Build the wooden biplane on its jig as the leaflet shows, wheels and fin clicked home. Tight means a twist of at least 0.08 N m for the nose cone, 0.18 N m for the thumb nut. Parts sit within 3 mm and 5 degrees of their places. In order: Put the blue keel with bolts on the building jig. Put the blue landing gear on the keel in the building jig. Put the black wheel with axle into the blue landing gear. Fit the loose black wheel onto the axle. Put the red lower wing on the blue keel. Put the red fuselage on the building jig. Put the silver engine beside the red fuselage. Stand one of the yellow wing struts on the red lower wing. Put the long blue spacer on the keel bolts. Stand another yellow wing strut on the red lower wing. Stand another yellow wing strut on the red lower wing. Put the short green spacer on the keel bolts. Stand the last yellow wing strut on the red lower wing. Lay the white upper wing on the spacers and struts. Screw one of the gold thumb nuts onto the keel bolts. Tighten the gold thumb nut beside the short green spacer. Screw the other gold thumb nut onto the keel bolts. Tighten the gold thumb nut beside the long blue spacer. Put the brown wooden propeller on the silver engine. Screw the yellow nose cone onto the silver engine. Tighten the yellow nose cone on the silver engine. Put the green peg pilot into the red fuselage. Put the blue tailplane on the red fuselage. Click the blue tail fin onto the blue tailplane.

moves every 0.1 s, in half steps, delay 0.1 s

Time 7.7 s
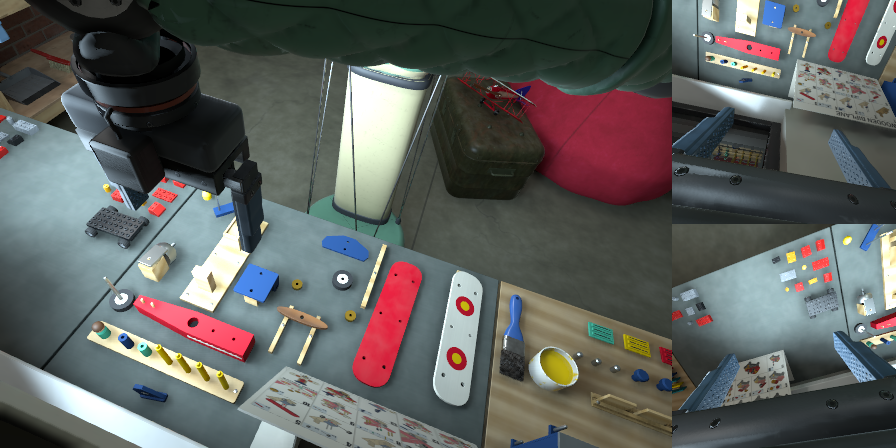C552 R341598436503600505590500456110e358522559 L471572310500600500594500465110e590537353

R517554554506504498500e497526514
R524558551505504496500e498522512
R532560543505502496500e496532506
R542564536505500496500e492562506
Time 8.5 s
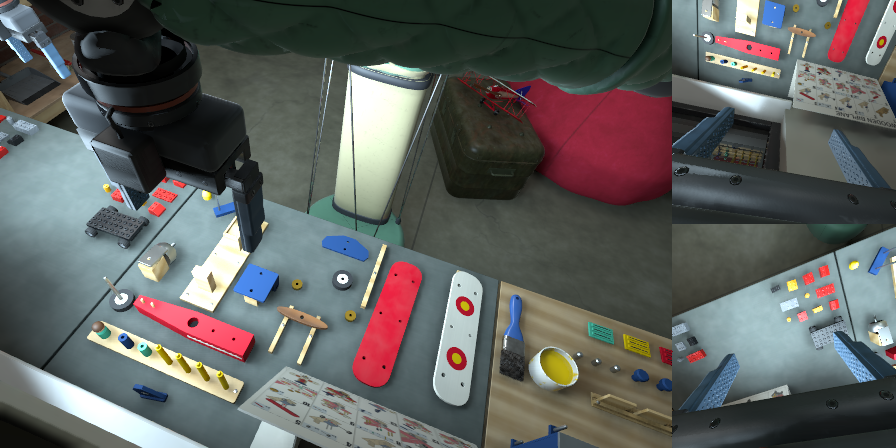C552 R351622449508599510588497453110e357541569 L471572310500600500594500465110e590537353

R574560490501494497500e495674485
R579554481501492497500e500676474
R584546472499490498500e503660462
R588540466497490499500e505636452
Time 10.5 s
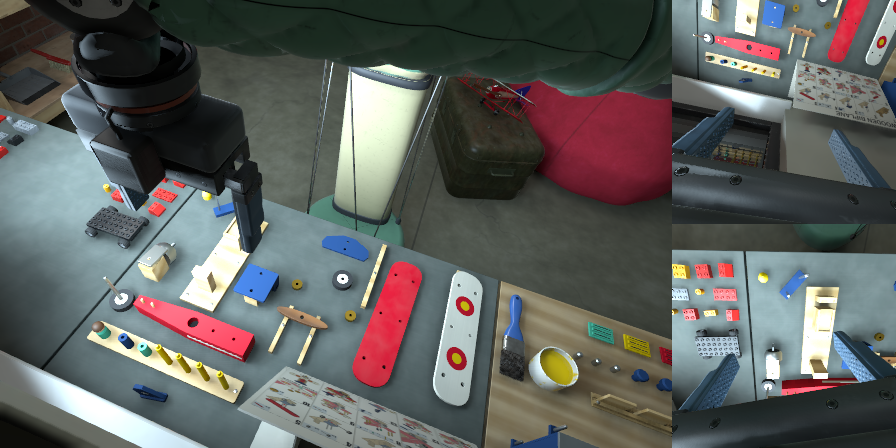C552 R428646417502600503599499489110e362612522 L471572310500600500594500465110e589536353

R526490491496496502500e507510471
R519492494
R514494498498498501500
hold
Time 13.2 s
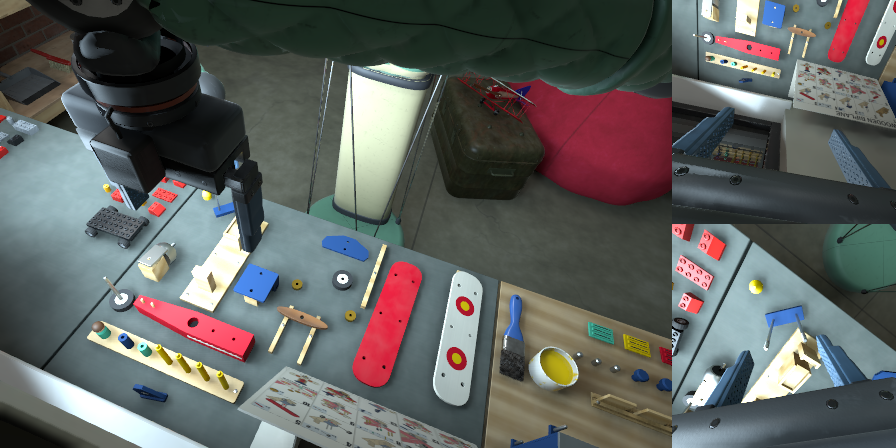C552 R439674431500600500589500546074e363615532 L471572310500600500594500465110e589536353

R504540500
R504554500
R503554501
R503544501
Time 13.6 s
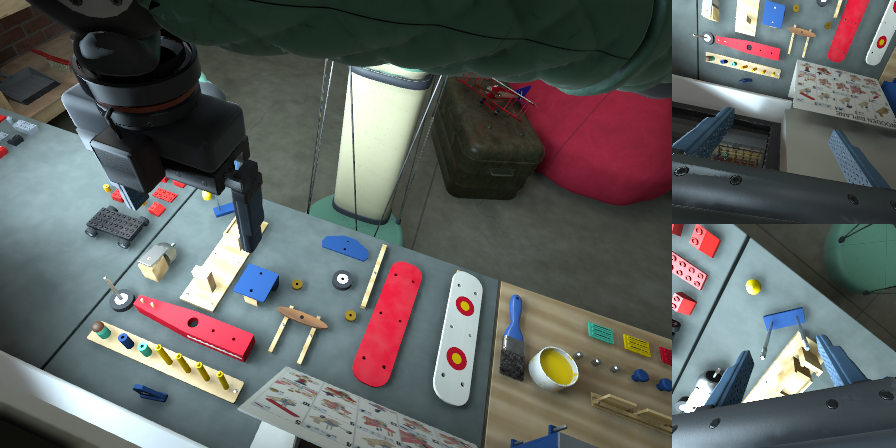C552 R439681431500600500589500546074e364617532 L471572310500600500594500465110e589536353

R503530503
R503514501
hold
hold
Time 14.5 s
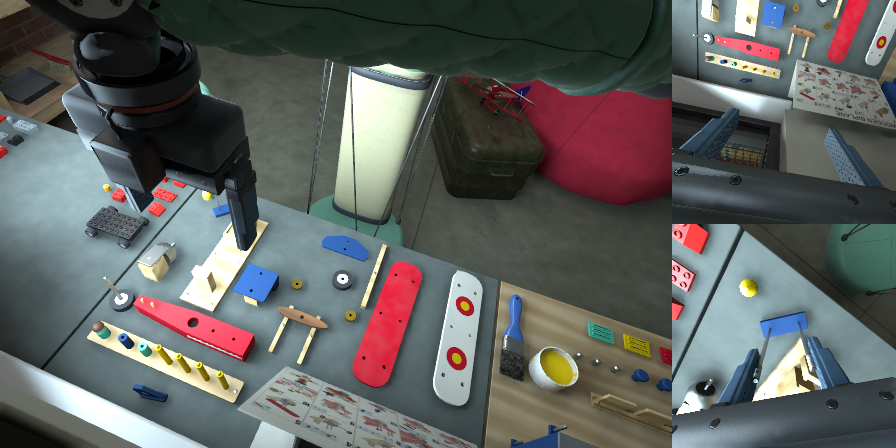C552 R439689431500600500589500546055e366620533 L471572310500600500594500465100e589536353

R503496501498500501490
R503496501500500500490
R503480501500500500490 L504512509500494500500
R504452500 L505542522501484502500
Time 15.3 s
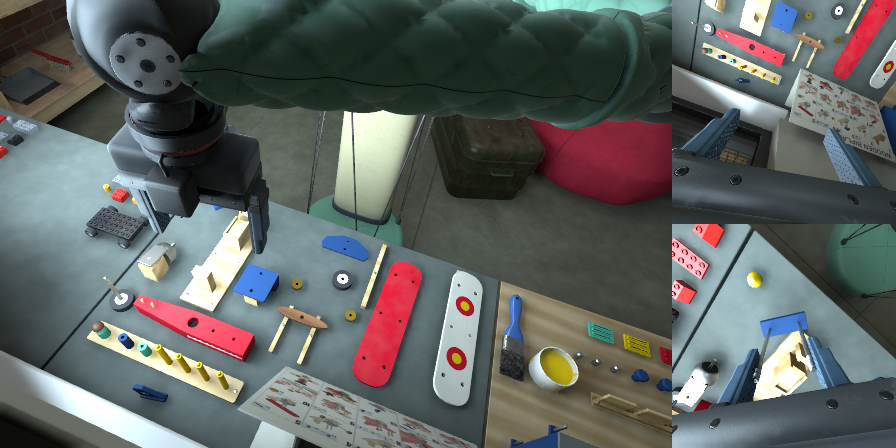C552 R440677429500600500584500554055e364617530 L471588317499600501599502485098e594544352

R523450462500464500500 L506602548502462506500
R524452461500462500500 L506606550504462505500
R525462458500462500500 L505604550503462503500
R531472451500462500500 L506602548503460503500
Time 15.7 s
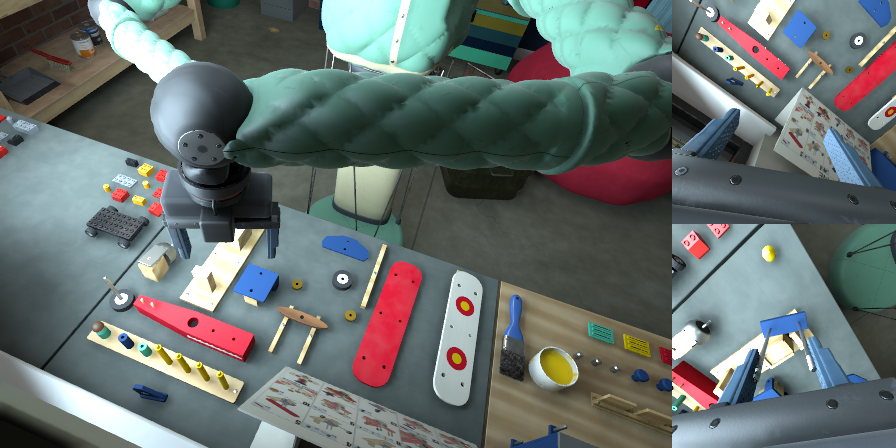C552 R445667420500600500567500574055e365618519 L472610327495600502599505513098e599556352

R532486449500462500500 L506602548504462505500
R531500451500462500500e520512430 L508606549504462505500e504562505
R526514460500468500500 L506602548504462505500
R519522470498472501500 L505602550506460504500
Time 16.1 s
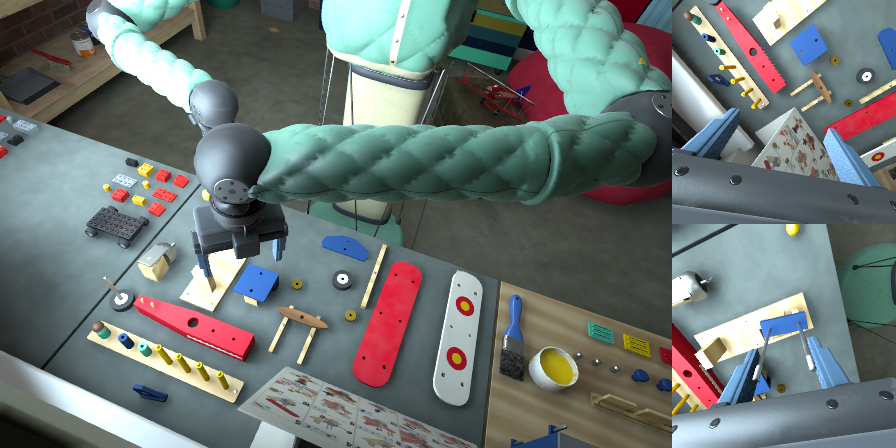C552 R450666410500600500545500589055e368620507 L473632336492600503592506539098e602568352

R513522484498482501500 L506602548505462502500
L506602548505462502500
R504498500500498500500 L506602548506462504500
R503496501 L506606550506460504500
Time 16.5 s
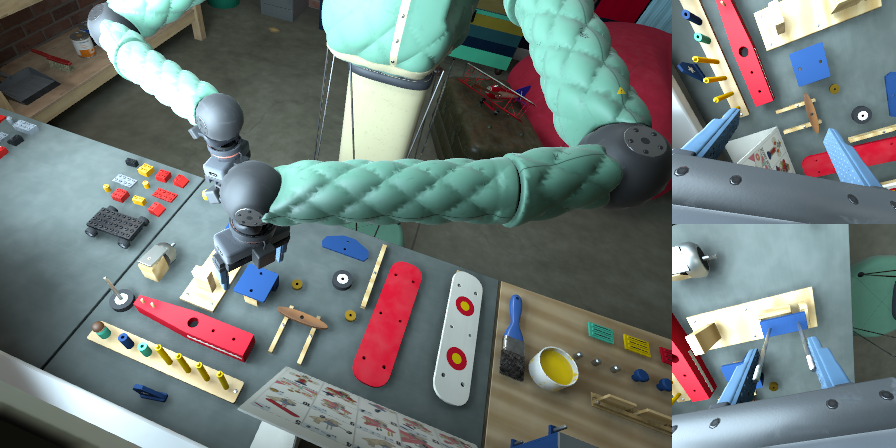C552 R452670407500600500535500594055e370622502 L473654346490599504577505564098e604580354

L506602548505462502500
L506604548505462502500
L505602546506462504500
L506606548506462504500
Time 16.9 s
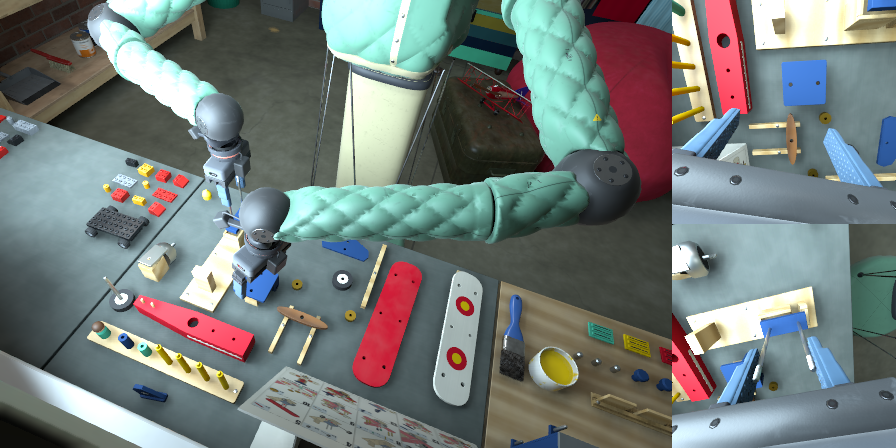C552 R452670407500600500535500594055e370622502 L474676355487599505556503582098e605594357

L506592543505466502500
L505578537505472502500
L502548525503480503500e490534513
L502524514
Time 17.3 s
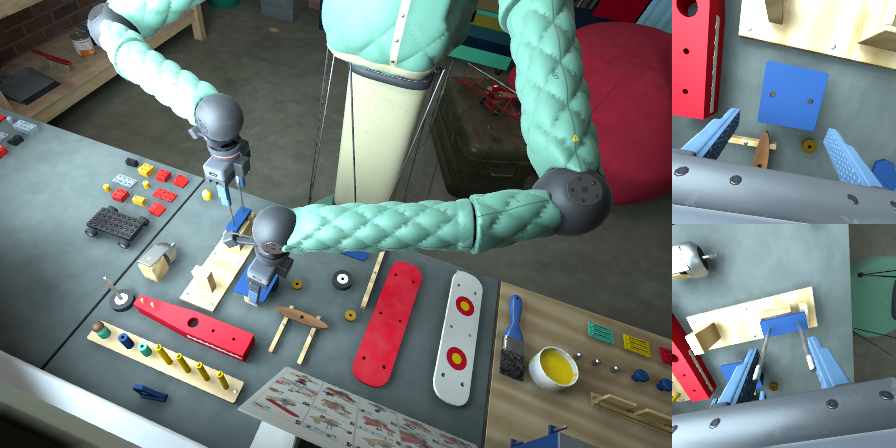C552 R452670407500600500535500594055e370622502 L474694363484599506536500593098e606607362

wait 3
L503496501
hold
L504494500
L505492502
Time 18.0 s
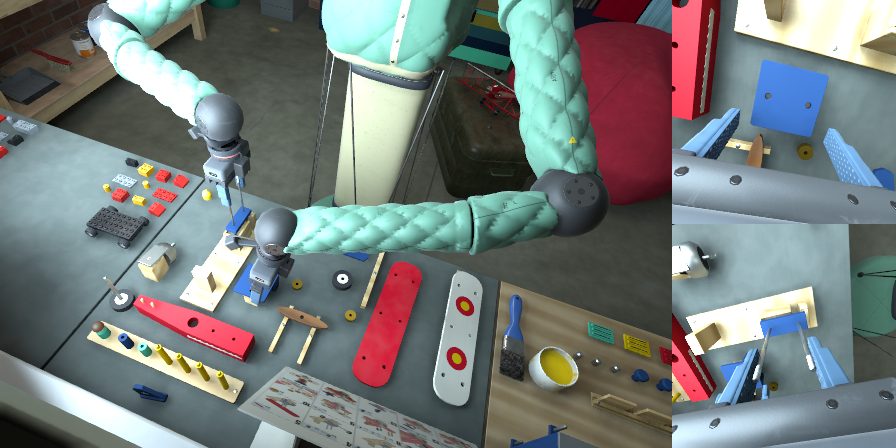C552 R452670407500600500535500594055e370622502 L474696364483598506534500594098e606609362

hold
hold
hold
R503504501 L500516500
R503510503501498502500 L497534499500502500500
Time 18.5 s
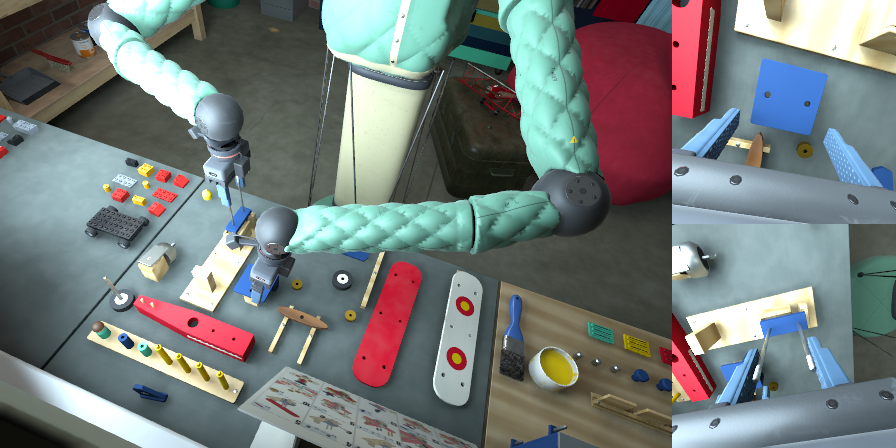C552 R452670407500600500535500594055e370622502 L475695364483598506534500594098e606608362

R503512503 L498540501
R503510501 L501528502
R503510501 L503514503
R503508501
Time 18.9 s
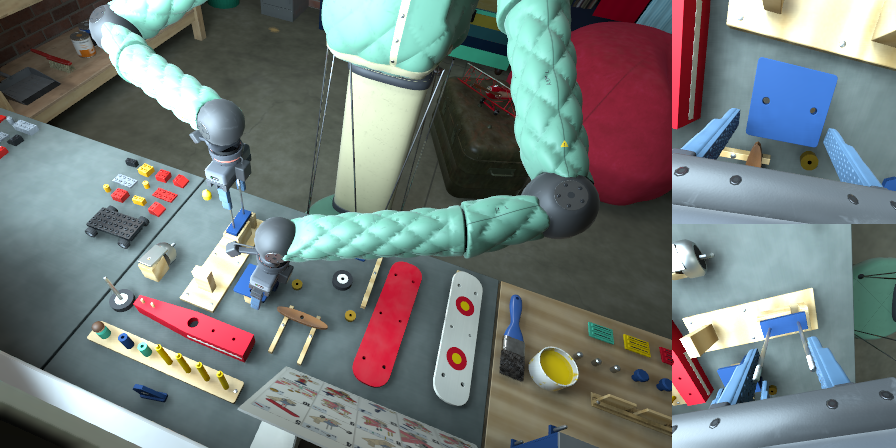C552 R452673407499600501534500594055e371623502 L474703364484598506535500594098e604612364

hold
hold
hold
R501498502500500500517 L502496499500500500460
L503496501500500500460
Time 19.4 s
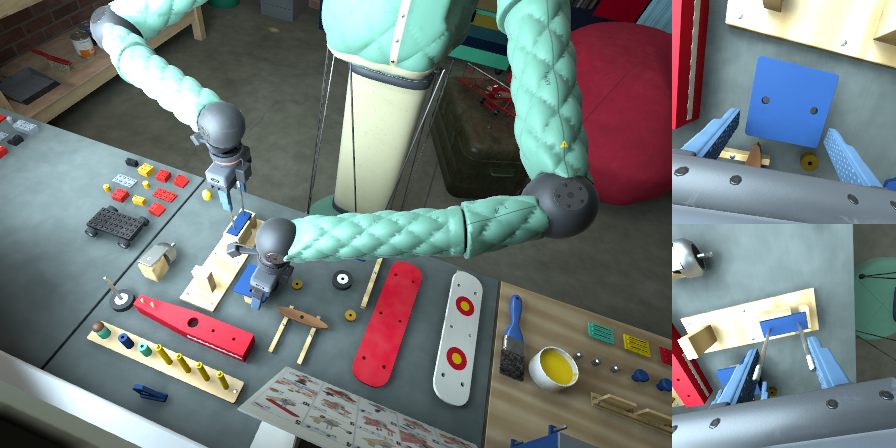C552 R452674407499600500534500594055e371623502 L474703364484598506535500594098e605612364

L501496502500500500460
R503498501 L501498502500500500460
L503498501500500500490
L503498501500500500490
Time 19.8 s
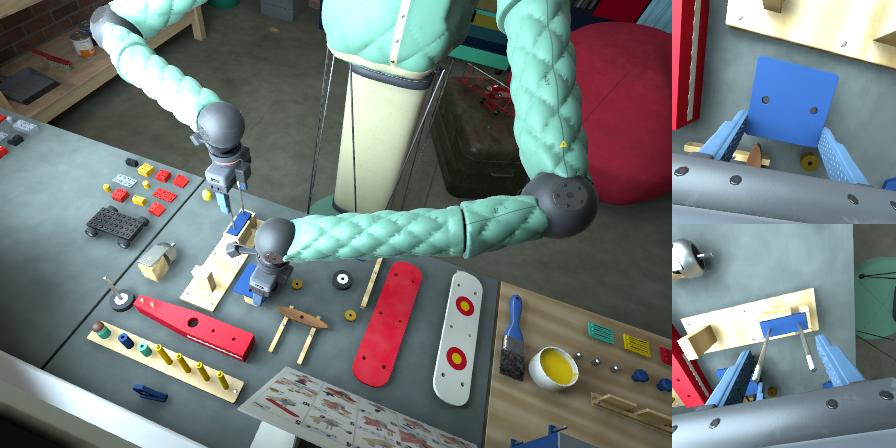C552 R452674407499600500534500594072e371623502 L474703364484598506535500594079e604612364

R503480501 L503482501500500500490
R503450501 L503452501
R490422498 L503420501
R471414493 L503400503
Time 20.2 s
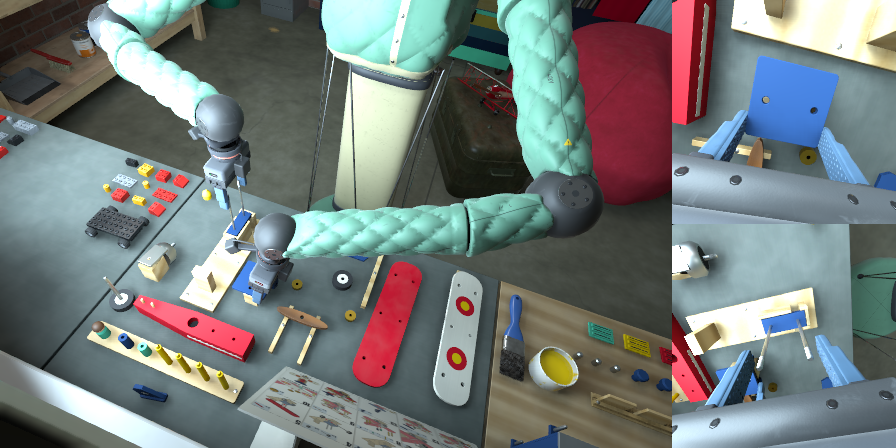C552 R452668407499600500534500594072e370622501 L474697364484598506535500594079e605610363

R443426485 L502388504
R416454478 L501384502
R398480472 L503388501500500500500
R393494470 L503390501
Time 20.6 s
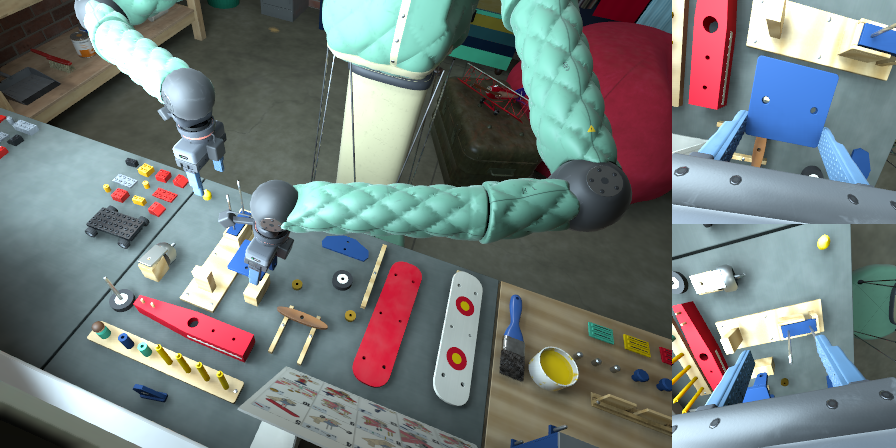C552 R438656403499600500534500594072e365614503 L474675364484598506535500594079e608601359

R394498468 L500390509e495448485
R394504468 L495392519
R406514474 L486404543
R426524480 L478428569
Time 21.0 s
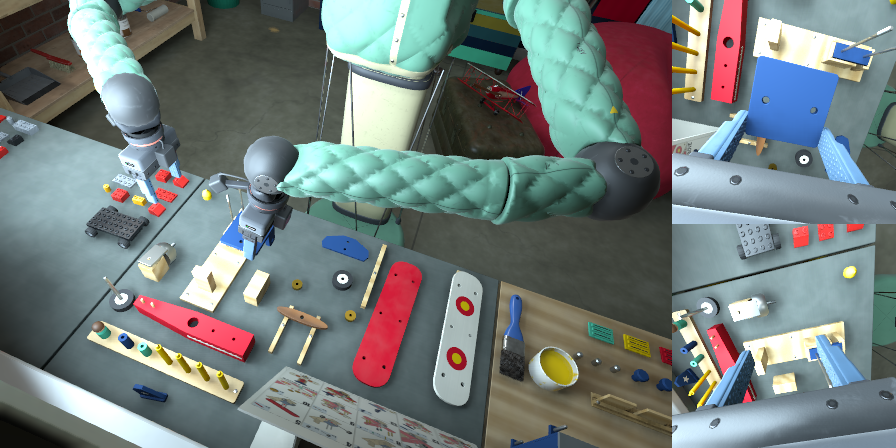C552 R416657396500600501534499594072e362607509 L473653367483598505535501594079e609590356

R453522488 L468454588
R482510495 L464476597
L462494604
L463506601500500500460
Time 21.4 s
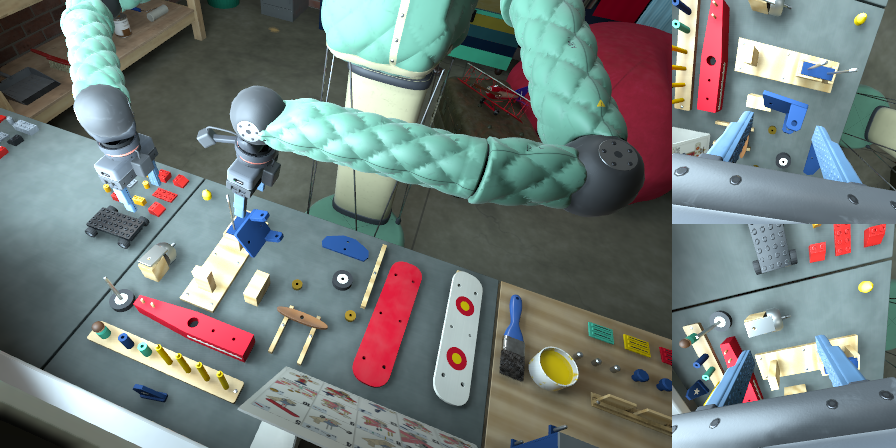C552 R407661394500600501534500594072e361606511 L466645384484598505535501594069e600587355

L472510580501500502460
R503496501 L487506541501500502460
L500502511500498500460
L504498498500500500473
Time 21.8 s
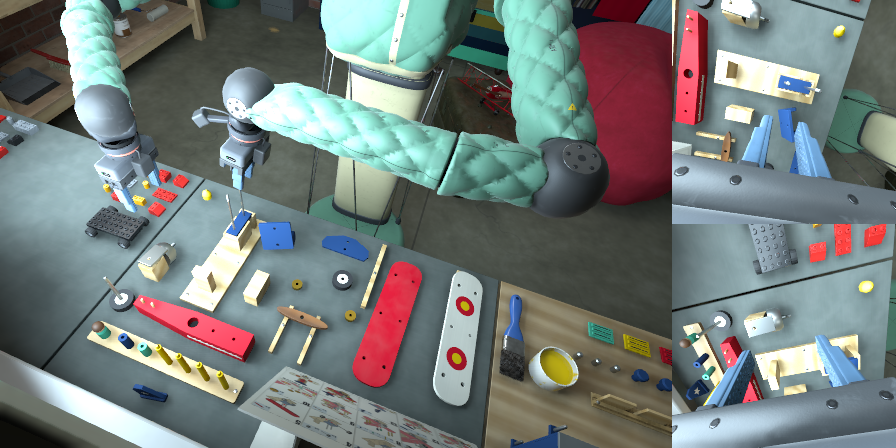C552 R408661394499600500534500594072e361606511 L461647397483598506535501594017e591590356

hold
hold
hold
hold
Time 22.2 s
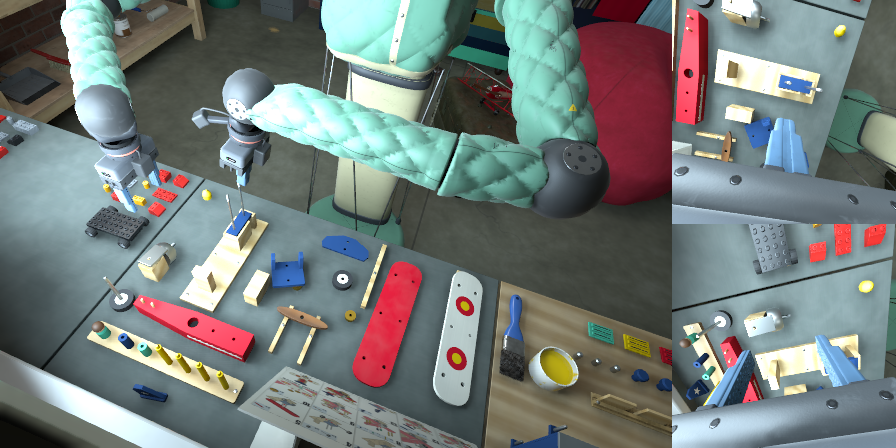C552 R408661394499600500534500594072e361606511 L461647397483598506535500594000e591590356

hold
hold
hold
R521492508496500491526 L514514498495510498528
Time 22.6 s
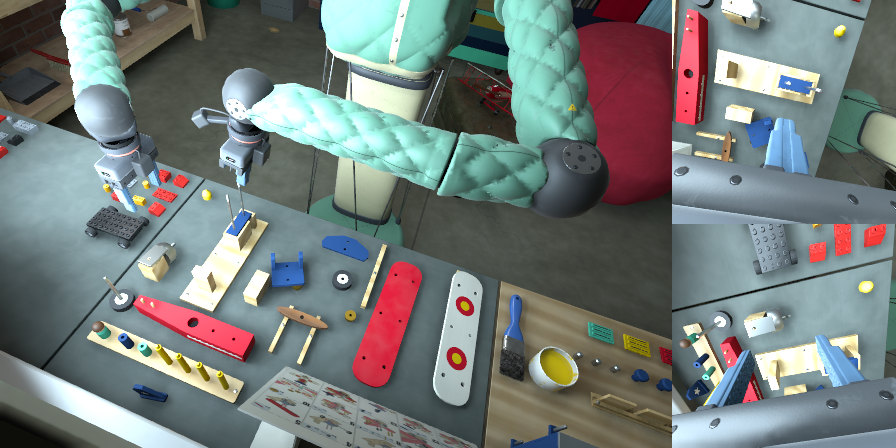C552 R408661394499600500534500594072e361606511 L461647397483598506535500594000e591590356

R539488516493500479500 L525530493490520498500
R551486521490500472500 L534544492487528495500
R559484525487500466500 L539550490486534493500
R563482525487500464500 L539552490486536493500
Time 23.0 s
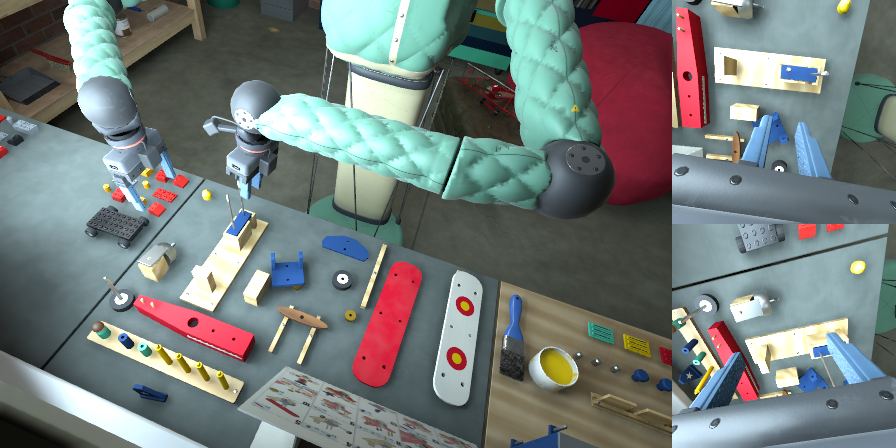C552 R415659397514599495534500594098e360606516 L466655396487599501549506587028e593590356

R566480526486500463500 L541554489486536493500
R563480525486500463500 L541554489488534492500
R563480525486500463500 L541554489487534490500
R563480525488500464500 L541554489487536490500
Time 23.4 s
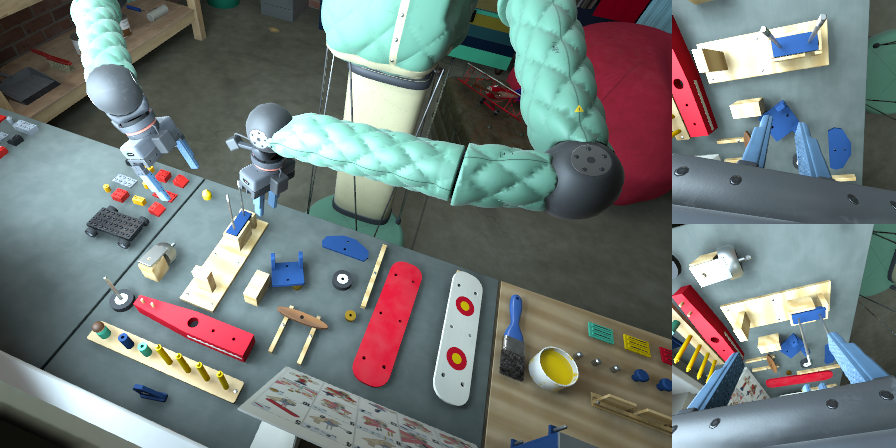C552 R428656402539591486534500594098e360607526 L474666393491599495570510571028e596590356

R563478525488500464500 L539552490487536490500
R561476526486502463500 L540554487488536488500
R562476527486502463500 L541554489488536488500
R561476526487500464500 L539552490490534487500
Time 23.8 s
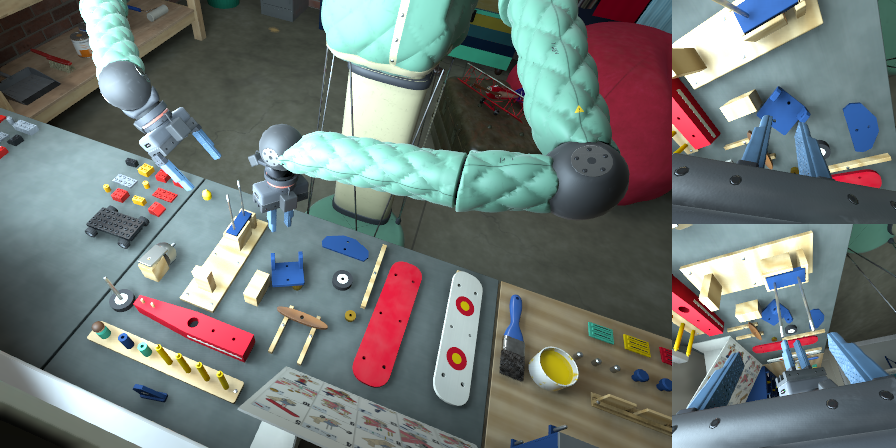C552 R440651407560577477535500594098e360607535 L481678390497599487586509550028e598590356

R562476527486500463500 L539554490490534487500
R562478527486500463500 L539554490490536487500e488494498
R560476528486500463500 L539552490490534487500
R560476526487500464500 L533542490493528488500
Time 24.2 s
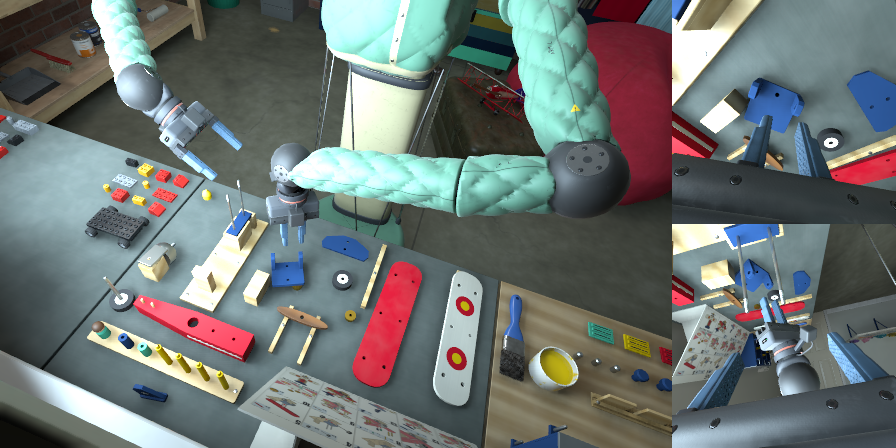C552 R452647412577557471535500594098e361609544 L489689388502598480596504526028e598590356

R560476528488500462500 L527534492495522489500
R560474526488500462500e526548526 L516518497497514493500
R558474527487500464500e530552524
R550478524489500470500e532554519 L503498501
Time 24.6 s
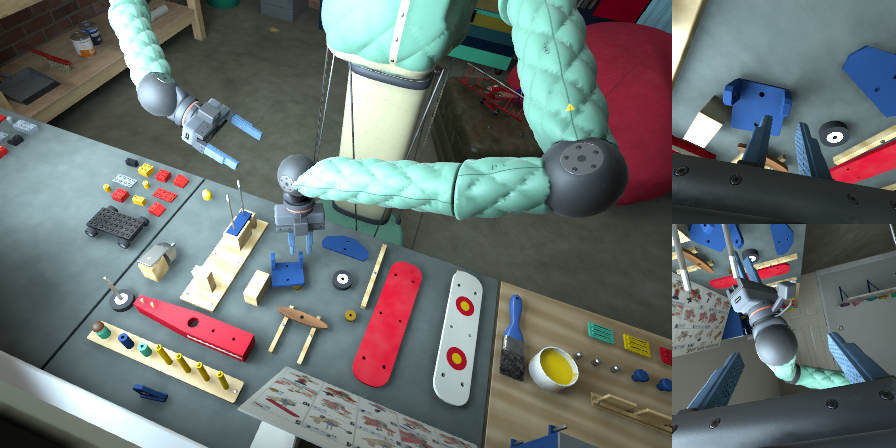C552 R464643417589532467535500594098e365615551 L493696386505597477599498513028e596589356

R538484518491500475500e531550515
R522490510494500485500e520534506
Re510518498
R503498503
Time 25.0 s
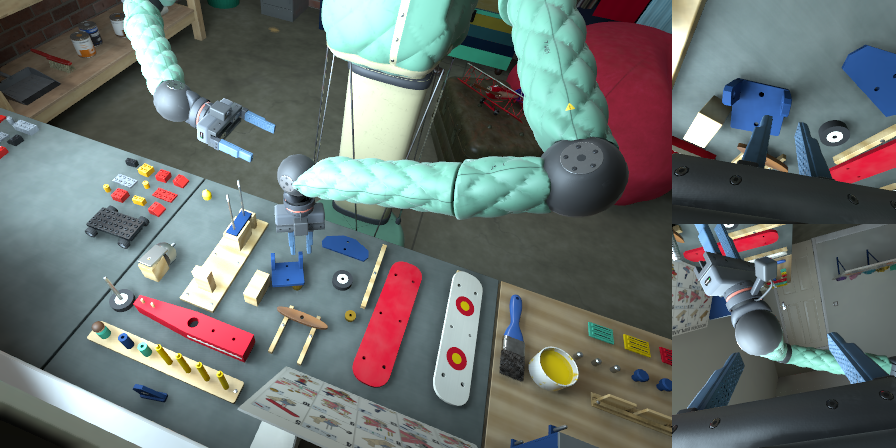C552 R470640420592517465535500594098e370623555 L493696386505597477599498513028e596589356

hold
L503500501
L502516504499500503500
L502534504500500504500
L503546503
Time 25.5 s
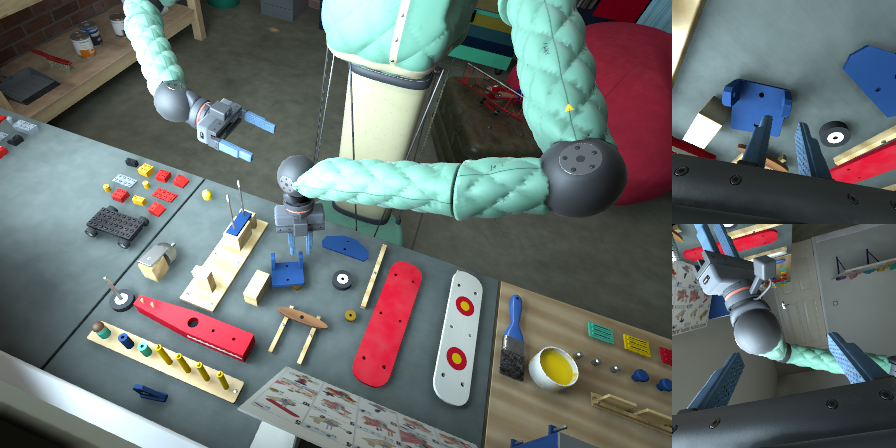C552 R470640420592517465535500594098e370623555 L493697386505597476599498513028e596590356

L503546501
L502538504
L501526502
L503512501
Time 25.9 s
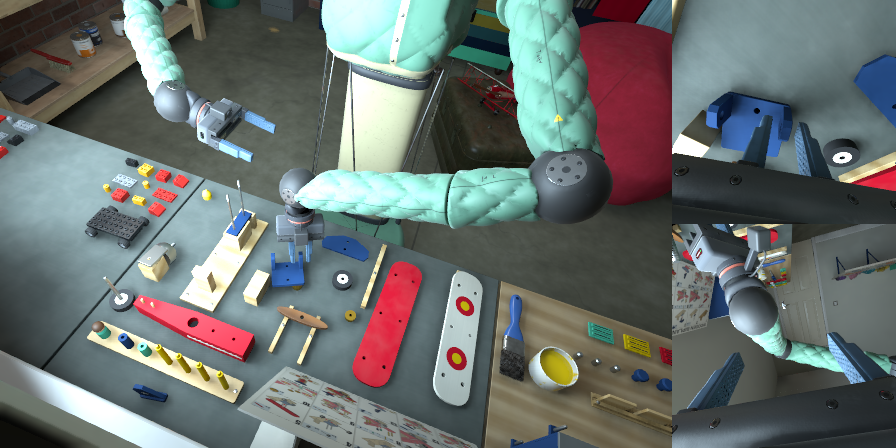C552 R470640420592517465535500594098e370623555 L493706387504597477599499513028e596596358

hold
hold
hold
L503498501498502501472
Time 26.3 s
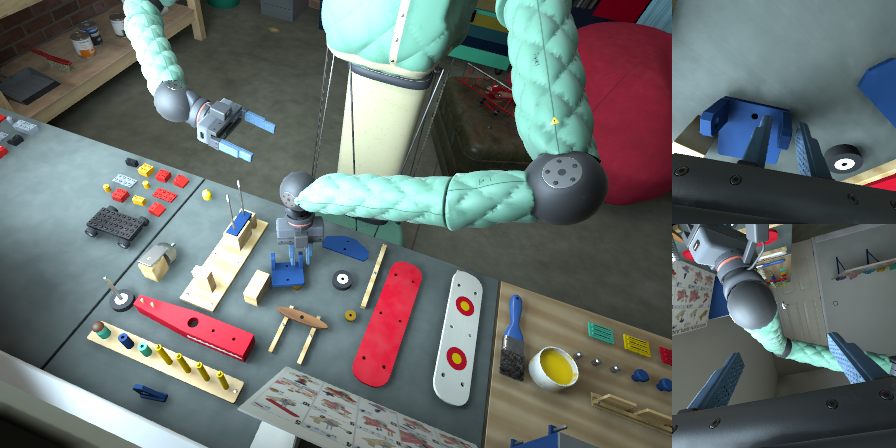C552 R470640420592517465535500594098e370623555 L493708387504597477599500513028e596597358

hold
hold
hold
L501492502
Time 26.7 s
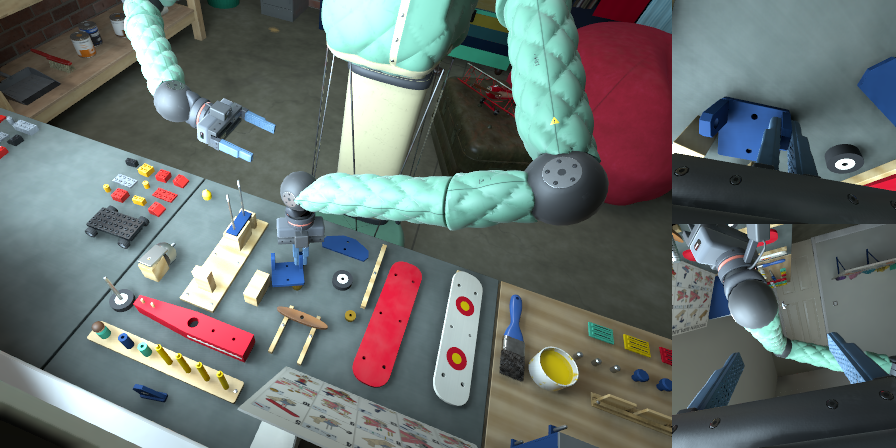C552 R470640420592517465535500594098e370623555 L493708387503597476599500512010e595597358

L502464504
L502436506502500504500
L501436513506504513500
L497454519510510524500
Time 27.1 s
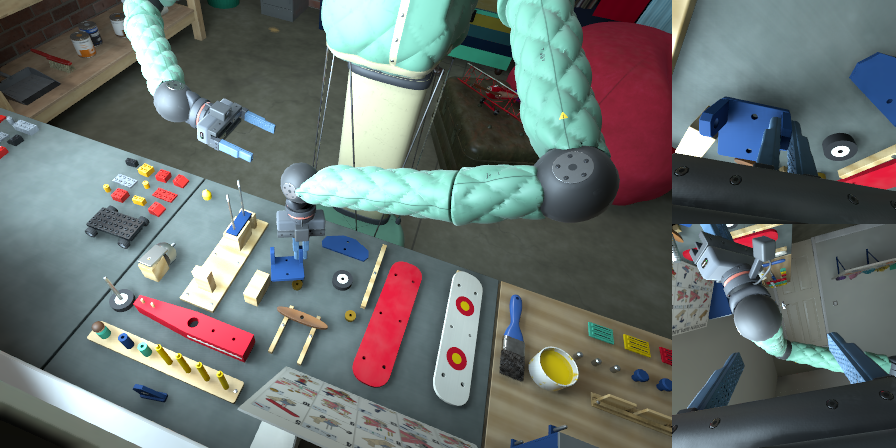C552 R470640420592517465535500594098e370623555 L493700387501597477599502512010e597594357

L497468523512512532500
L496468526512514536500
L495468528512514536500
L495468528512516536500
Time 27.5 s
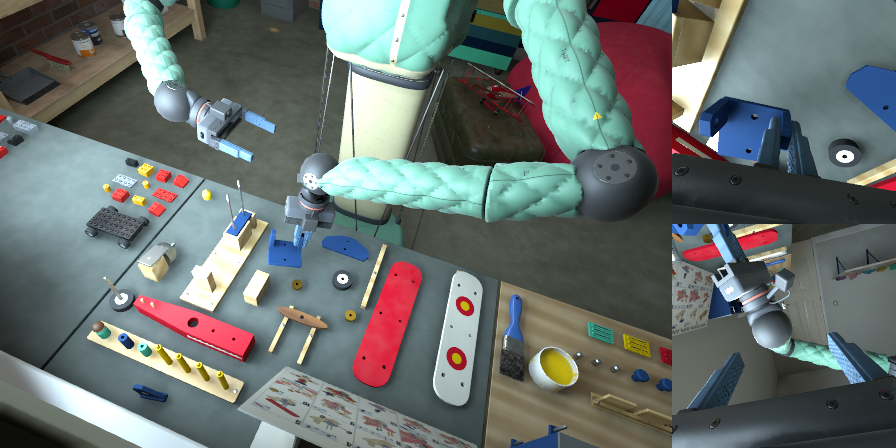C552 R470640420592517465535500594098e370623555 L492694392478596485597523504010e611592357

L496468530512516538500e571504513
L496466530512514538500e568508516
L496464530512514536500
L498466529510514537500
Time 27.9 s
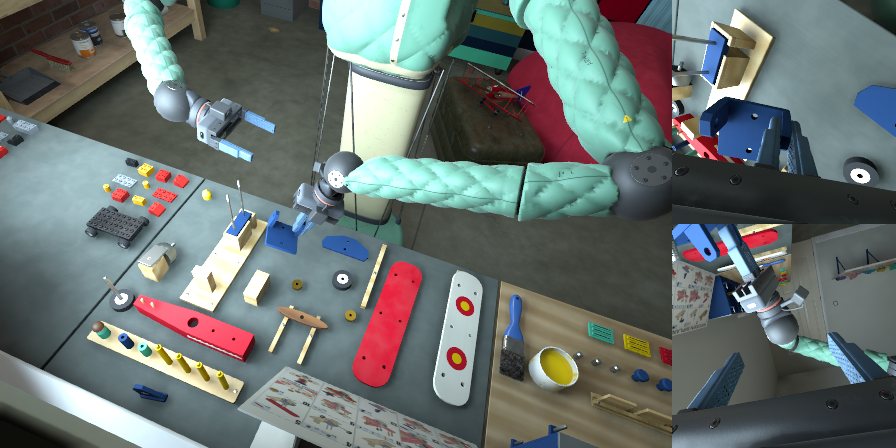C552 R470640420592517465535500594098e370623555 L490687398453588497589546497010e626594360

L498464529510514539500
L497464528510514539500
L498462529510514539500
L498462529510512539500
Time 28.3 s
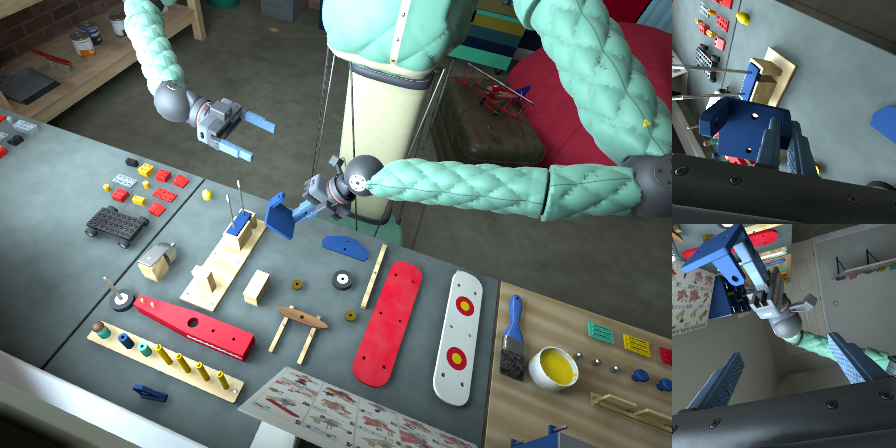C552 R470640420592517465535500594098e370623555 L490681403435576507575565494010e639597364

L500462530510512539500
L500462530508512538500
L500462530509512540500e534522522
L500460530509512540500e527524523
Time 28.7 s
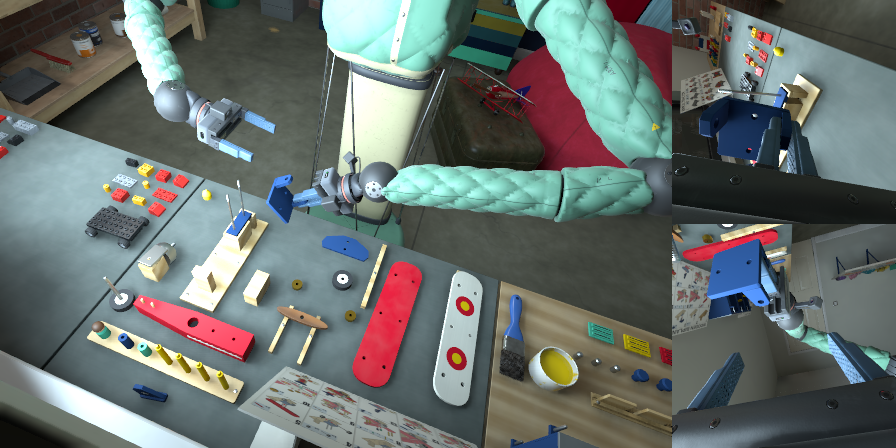C552 R470640420592517465535500594098e370623555 L489673409417552519552585493010e649602370

L501460528509512540500e518516516
L501460528509510540500e507506506
L502462525509508540500e497502499
L503462527507510541500e492504497
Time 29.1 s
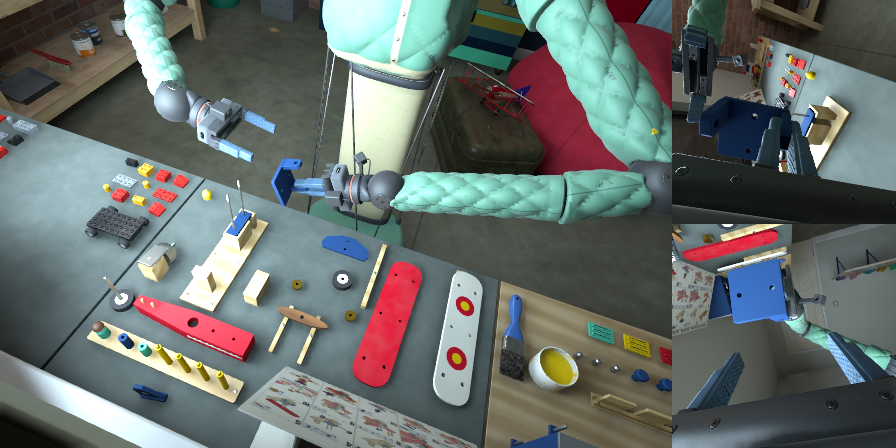C552 R470640420592517465535500594098e370623555 L489665415408526528526596496010e655606375

L502470521507510536500e486510497
R503496501 L497474519505508533500e480516498
L484478522505506522500e473524499
L471480528e469528498
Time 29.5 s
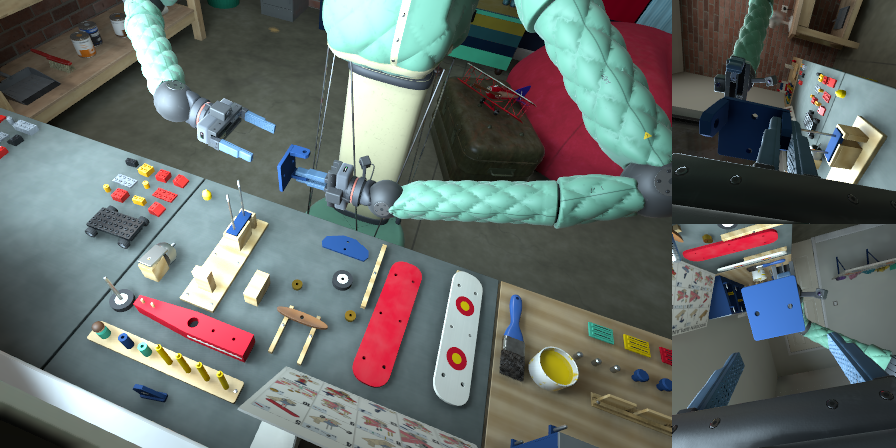C552 R470640420592517465535500594098e370623555 L488659419406502534502600499010e654609375

L475486522e475520498
Le488506497
hold
hold
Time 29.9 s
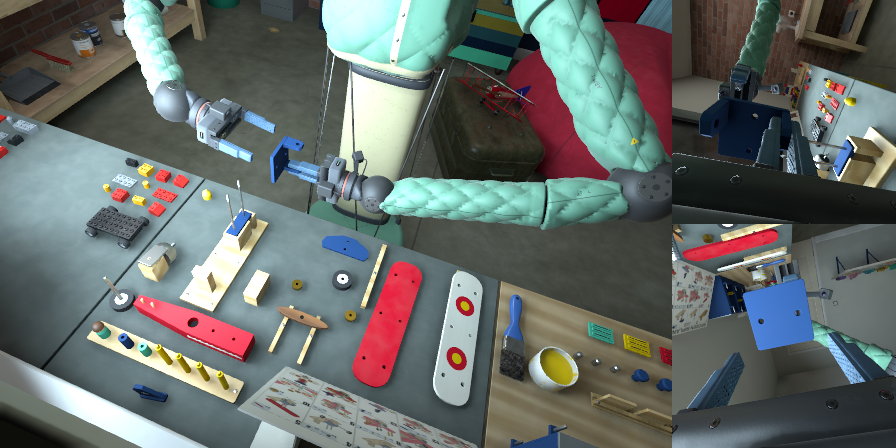C552 R470640420592517465535500594098e370623555 L484657422406500535500600500010e650613375

hold
hold
hold
L502500504
hold
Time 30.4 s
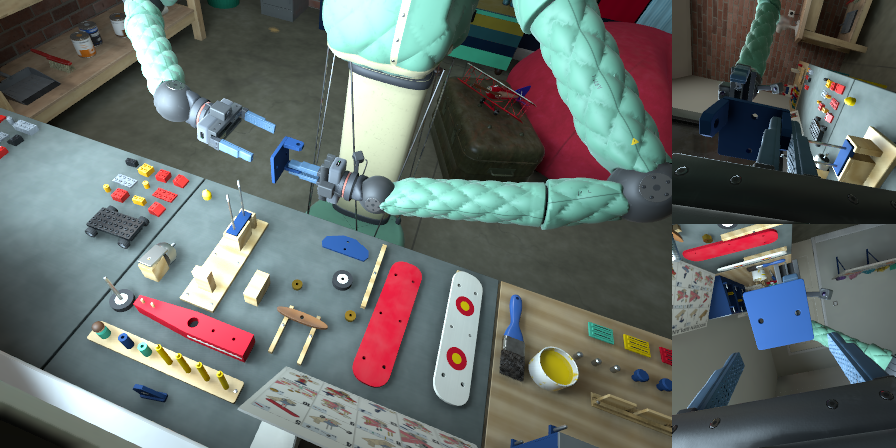C552 R470640420592517465535500594098e370623555 L484657422406500535500600500010e650613375

hold
hold
R522502495500498500500
R537508490
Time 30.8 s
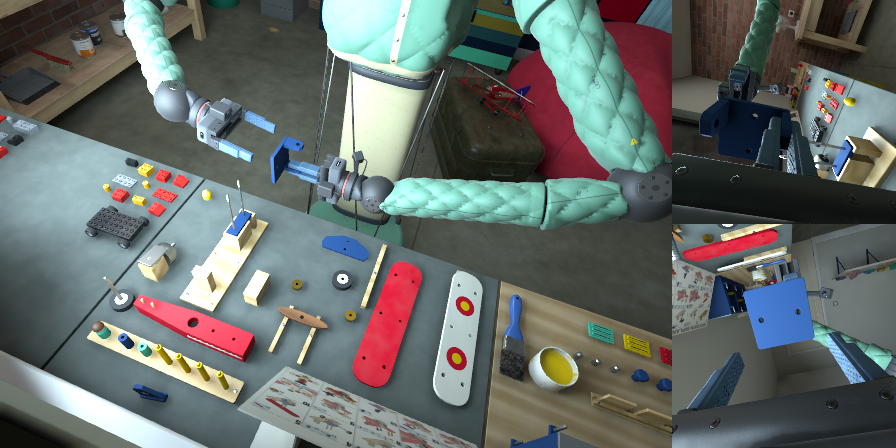C552 R470640420592517465535500594098e370623555 L484658422406500535500600500010e650614376

R543510488503498501500
R537506490
R534504492
R528502494
